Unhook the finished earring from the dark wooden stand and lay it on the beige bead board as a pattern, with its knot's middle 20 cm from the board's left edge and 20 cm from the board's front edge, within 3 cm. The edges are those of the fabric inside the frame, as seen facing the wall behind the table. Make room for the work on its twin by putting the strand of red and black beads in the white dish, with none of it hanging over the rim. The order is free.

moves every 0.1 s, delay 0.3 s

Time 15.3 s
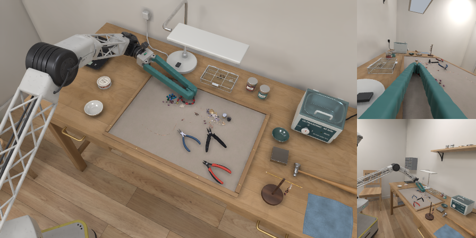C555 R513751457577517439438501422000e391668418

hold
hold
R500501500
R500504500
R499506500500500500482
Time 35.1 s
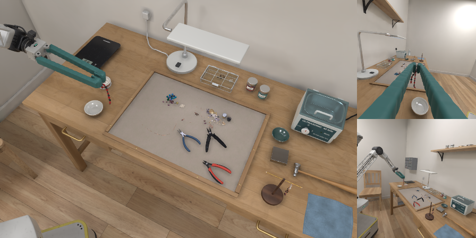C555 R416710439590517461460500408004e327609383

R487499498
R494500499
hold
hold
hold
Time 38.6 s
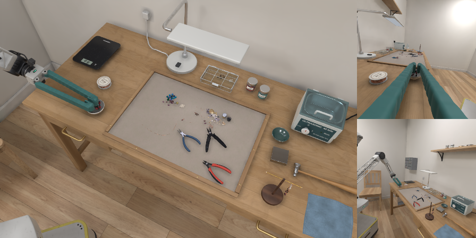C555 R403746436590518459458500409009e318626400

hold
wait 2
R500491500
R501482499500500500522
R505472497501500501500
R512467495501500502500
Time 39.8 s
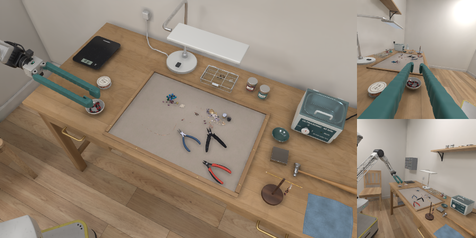C555 R408733434589522459458500409032e323615390

R551488479505500510500
R551488479505500510500
R552488479505499510500
R552488478506499510500
R551488478506499509500
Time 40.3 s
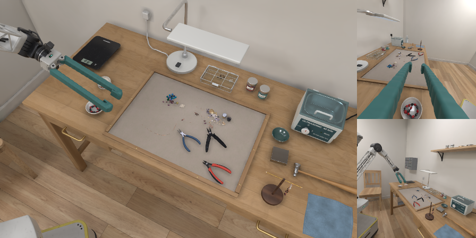C555 R434725424583539460457500410046e340599369

R551488477505499509500
R550490477504499508500
R551491476504499507500
R550491476504499507500
R551492474504499507500
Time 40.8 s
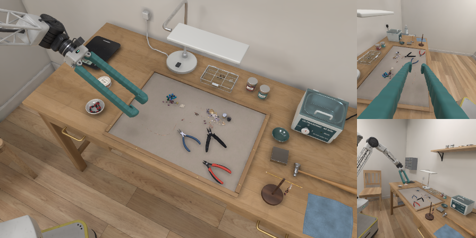C555 R461719413574557464457499410046e355587348

R550492474504500506500
R550493473504500505500
R549494473503499505500
R549495472503499504500
R549496471503500504500
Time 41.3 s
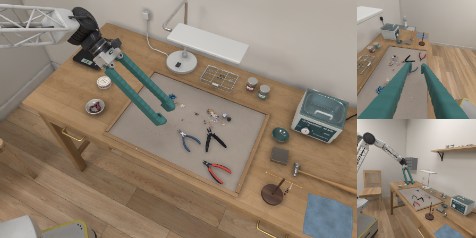C555 R488715400564569468456499410046e367582332

R549496470503500503500
R549497470502500503500
R548497469502500502500
R548499469501500502500
R547498468501500502500
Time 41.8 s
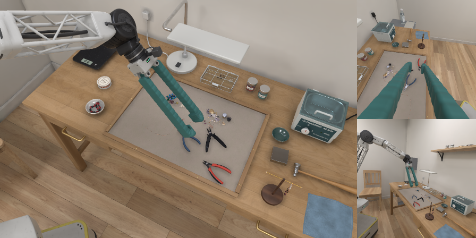C555 R514712385556578472456500410046e378582323

R548500469501500502500
R548499468502500502500
R548498468502500502500
R547498468501500501500
R547499469501500501500
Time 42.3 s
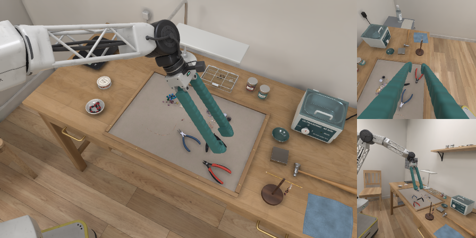C555 R539711369550583474456499410046e392585318

R547499468501500502500
R548499468501500502500
R544499471501500501500
R538499475501500500500
R528499481500500500500
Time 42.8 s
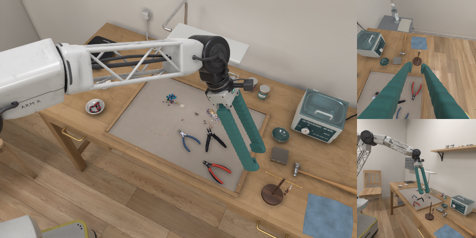C555 R564711353544587477455500411046e409590313

R519499487
R509499494500500499500
hold
R500499500
hold
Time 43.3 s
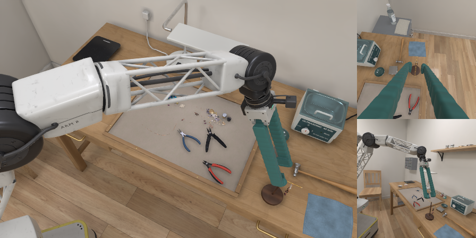C555 R582710342541589479455500411046e423597310

hold
R503505499
R507512498500500500486
R511520496
R512523495
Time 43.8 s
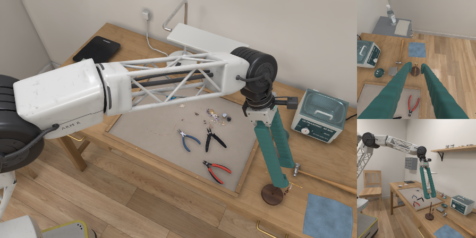C555 R583710341542589479455500411046e423597310

R513526494
R513527494
R510522495
R508516496
R506513497
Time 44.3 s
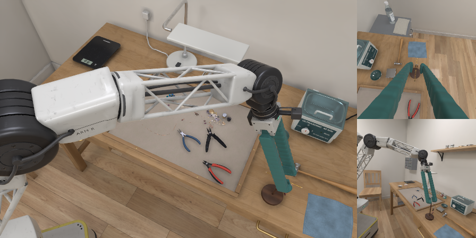C555 R588720339541589479455500411032e429601311

R505511497
R503505498
hold
R500500500
R500500500500500500481
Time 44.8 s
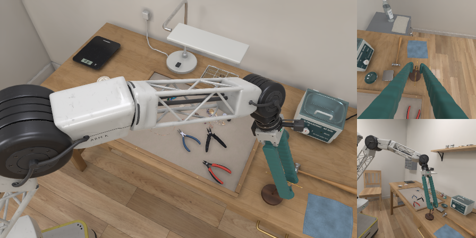C555 R592729337541589479455500411032e433604311

hold
hold
hold
hold
hold
hold
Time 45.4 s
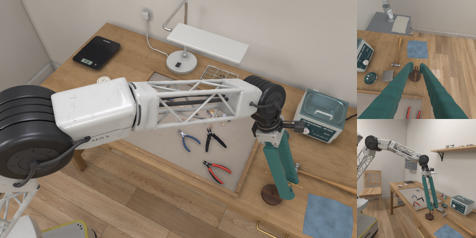C555 R592730337541589479455500411030e434604311

hold
hold
hold
hold
hold
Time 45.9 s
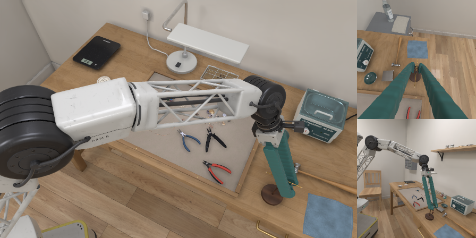C555 R592730337541589479455500411017e434604311

R502498499
R505496497
R510497494
R515499492
R518500491500500499500
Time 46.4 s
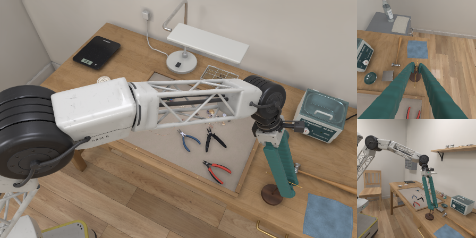C555 R593730337541589479455500411017e434605311

R518499491
R516491492
R514483493
R510480495
R507484496
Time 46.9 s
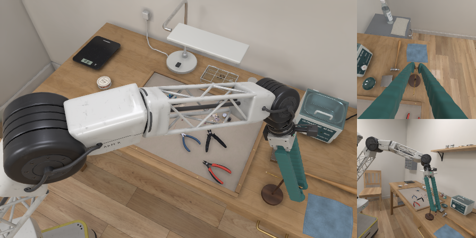C555 R600729333541589479455500411017e439608310

R503491498
hold
hold
hold
hold
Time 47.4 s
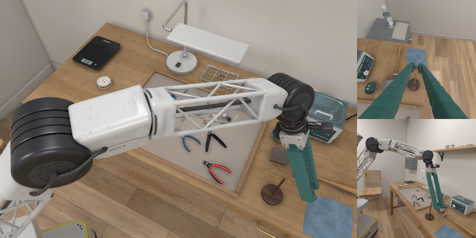C555 R605721331542589479455500411017e441609308

R500491500
R500481501
R499467501
R496460503500500501500
R484462513500500502500
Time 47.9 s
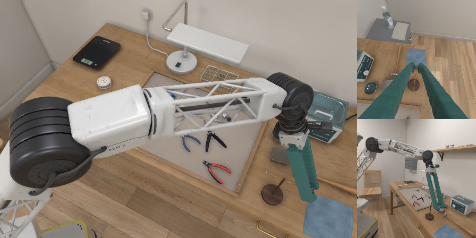C555 R605720331542588479455500411017e441609309

R471472525501500503500
R461485534502500504500
R456496536502500506500
R456502538503500507500
R455503538503501507500
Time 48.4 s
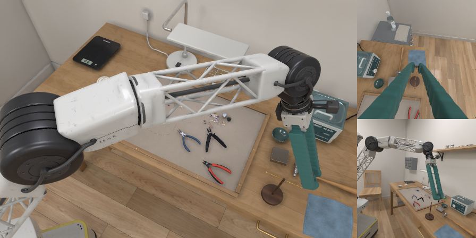C555 R599703336540589480455500410017e436606310

R456505538504501507500
R455505538504500508500
R456506537505500509500
R456508538506501510500
R456510538507502511500
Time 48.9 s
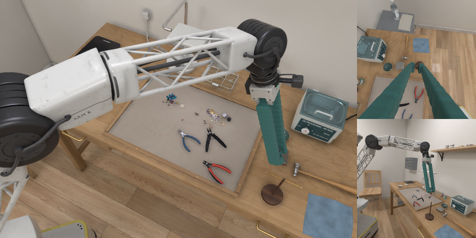C555 R576703356533593483455500411017e426600315

R456511538507502512500
R456512538508503512500
R457515537509503513500
R457516537510503514500
R457518537511504515500
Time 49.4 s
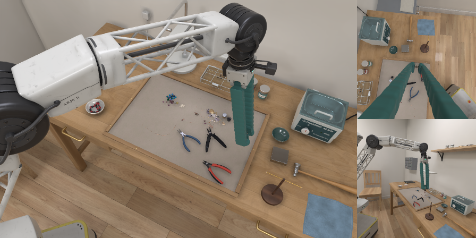C555 R552707375519598491453501412017e421599320

R457518537511504516500
R457519537511504516500
R457519537511504516500
R458518537511504516500
R458517537512504516500
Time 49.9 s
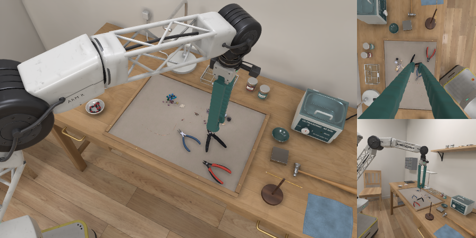C555 R529715394497600505447503415017e422601322

R458519537512504516500
R458518536512505515500
R458518537511505515500
R458517536511504515500
R459518536511504515500
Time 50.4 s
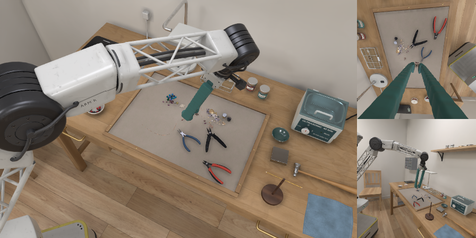C555 R507724413473594523441502420017e426604324

R465519531510504513500
R473522525509503511500
R482526517508501509500
R490528509506501507500
R502525498504500504500
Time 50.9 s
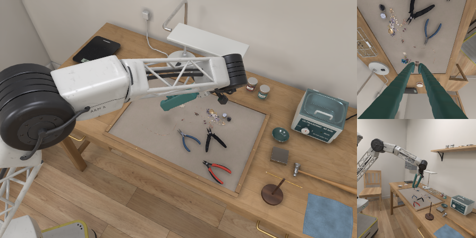C555 R486734431454580540435500424017e429607327

R511520490502500502500
R515516487
R513515489
R509512492
R506510494
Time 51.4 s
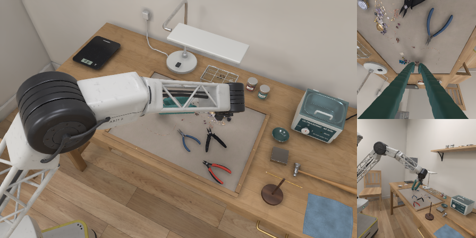C555 R482746434447570547434500425017e438614328

R503507496
hold
hold
hold
R500500500500500500519
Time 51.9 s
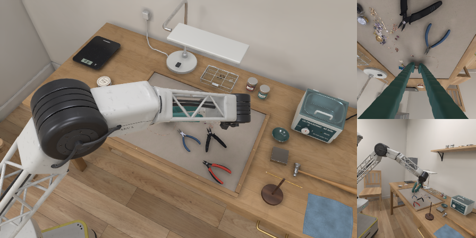C555 R487752430447570547434500425017e443618327

hold
hold
hold
hold
hold
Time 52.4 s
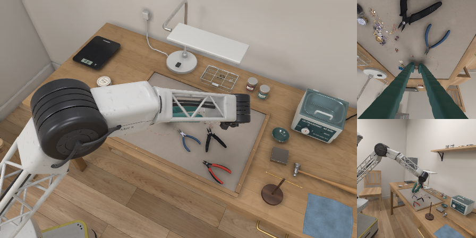C555 R487752430447571547434500425017e443617327

hold
hold
R500495500
R501488500
R501480499499500498500
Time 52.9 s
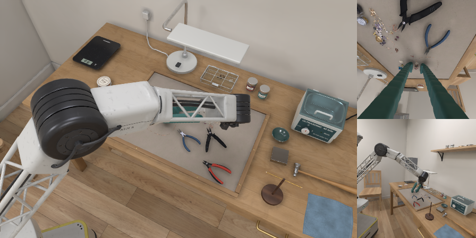C555 R487752430447571547434500425036e443618327

R502474498497500496500
R504467496494500493500
R507463494490500489500
R508461493488500487500
R508463493488500487500
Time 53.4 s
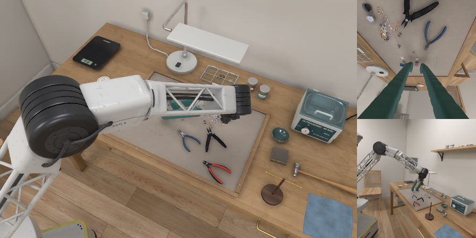C555 R488743429450574545434500425036e439614326

R507471494490500490500
R505479496493500493500
R503488497496500496500
hold
R500498499
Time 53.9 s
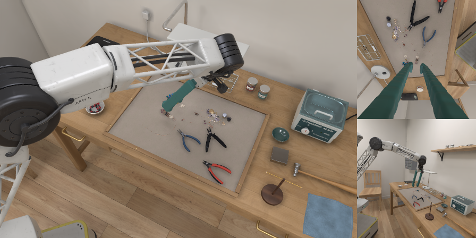C555 R492726426466589530434500425036e423603326

hold
hold
hold
hold
hold
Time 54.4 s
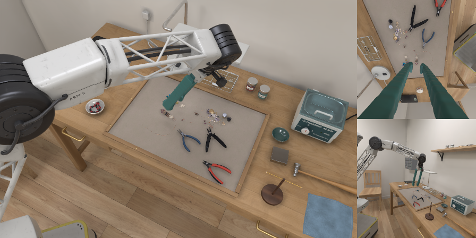C555 R492724425468590528434500425036e421601326

hold
hold
hold
hold
hold
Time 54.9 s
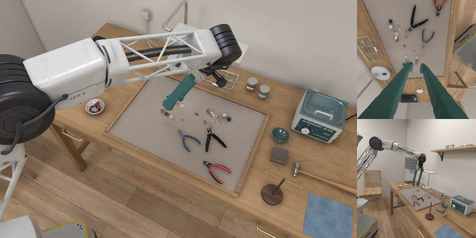C555 R492724425468590528434500425036e421601326

hold
hold
hold
hold
hold
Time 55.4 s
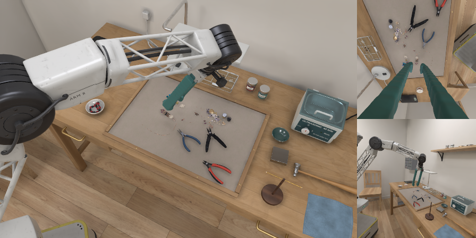C555 R492724425468590528434500425036e421601326

done
